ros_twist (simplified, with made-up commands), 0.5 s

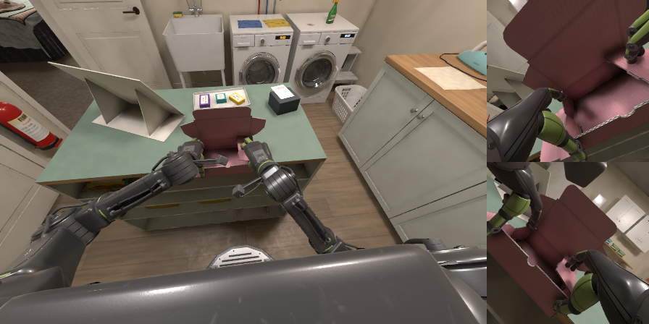R 444 -68 922, 50 5 -87, 83 25 49, 69, tips 15 5 125, 23 89 126, 6 89 125, -10 40 66, -21 39 59. L 462 112 907, 22 1 -98, -97 -6 -22, 96, tips 16 13 122, 24 -106 124, 7 -112 124, -10 -40 66, -22 -39 60. Base. Head -6 55. Camera 91 -8 1403, 57 -6 -82, -11 -99 0

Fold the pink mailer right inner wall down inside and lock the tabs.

right_twist: {linear: {x: 0.000, y: 0.000, z: 0.000}, angular: {x: 0.00, y: 0.00, z: 0.00}}
right_gripper: {position: 0.070}
right_thumb: {thumb_x: 0.000, thumb_y: 0.000, thumb_z: 0.000}
right_index: {index_x: -0.001, index_y: 0.000, index_z: -0.002}
right_middle: {middle_x: 0.000, middle_y: 0.000, middle_z: 0.000}
right_ring: {ring_x: 0.000, ring_y: 0.000, ring_z: 0.000}
right_little: {little_x: 0.000, little_y: 0.000, little_z: 0.000}
left_twist: {linear: {x: 0.000, y: 0.000, z: 0.000}, angular: {x: 0.00, y: 0.00, z: 0.00}}
left_gripper: {position: 0.096}
left_thumb: {thumb_x: 0.002, thumb_y: -0.006, thumb_z: 0.000}
left_index: {index_x: 0.000, index_y: 0.000, index_z: 0.000}
left_middle: {middle_x: 0.000, middle_y: 0.000, middle_z: 0.000}
left_ring: {ring_x: 0.000, ring_y: 0.000, ring_z: 0.000}
left_little: {little_x: 0.000, little_y: 0.000, little_z: 0.000}
cmd_vel: {linear: {x: 0.000, y: 0.000}, angular: {z: 0.000}}
head: {pan: 0.00, tilt: 0.00}
